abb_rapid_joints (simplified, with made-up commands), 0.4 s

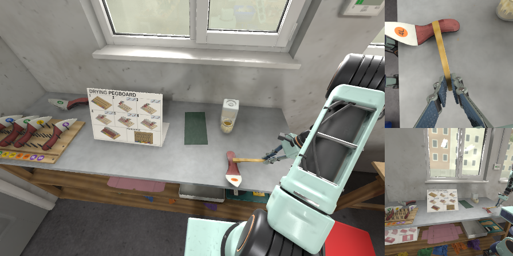R joints 29 53 -12 99 41 51 15, 441 -195 53, 5 42 -91, 99 6 8, 13. Torso joints 408. Base. Head 6 49. Camera -2 143 762, 66 7 -75, 10 -99 0
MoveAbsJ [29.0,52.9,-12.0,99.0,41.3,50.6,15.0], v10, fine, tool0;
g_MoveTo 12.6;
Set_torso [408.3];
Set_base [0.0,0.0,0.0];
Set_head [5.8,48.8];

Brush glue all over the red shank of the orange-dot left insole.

MoveAbsJ [29.3,53.4,-12.1,98.4,41.1,50.8,14.9], v20, fine, tool0;
g_MoveTo 9.1;
Set_head [5.6,48.7];
